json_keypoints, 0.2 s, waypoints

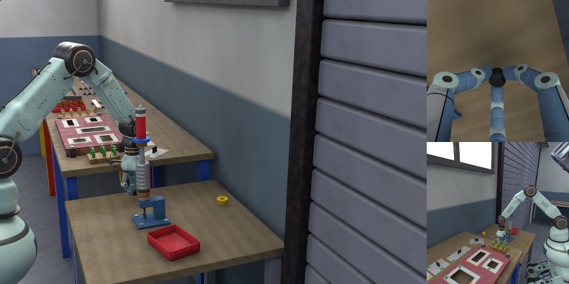R 453 100 44, -1 0 -100, 96 26 -1, 17, tips 0 -17 146, 14 7 145, -15 8 145. Base. Camera -319 -1431 753, 57 77 -29, 80 -60 0
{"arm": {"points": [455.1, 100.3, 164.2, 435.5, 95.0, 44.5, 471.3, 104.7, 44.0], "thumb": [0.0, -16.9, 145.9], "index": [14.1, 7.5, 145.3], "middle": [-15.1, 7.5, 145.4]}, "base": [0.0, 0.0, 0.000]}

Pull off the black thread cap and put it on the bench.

{"arm": {"points": [454.9, 100.6, 142.1, 443.9, 97.7, 22.1, 464.9, 103.4, 22.0], "thumb": [0.0, -9.9, 142.9], "index": [6.1, 2.6, 141.2], "middle": [-6.6, 1.7, 141.0]}, "base": [-0.1, -0.1, 0.000]}
